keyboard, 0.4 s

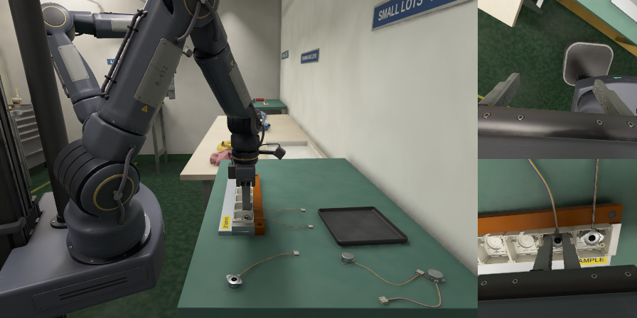R 12 341 696, 0 100 0, -3 0 -100, 14. L -256 76 1060, 0 100 0, 39 0 -92, 110. Base. Camera 1259, -1 29 96, 100 2 0

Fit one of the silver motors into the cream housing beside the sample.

R> r16 x1
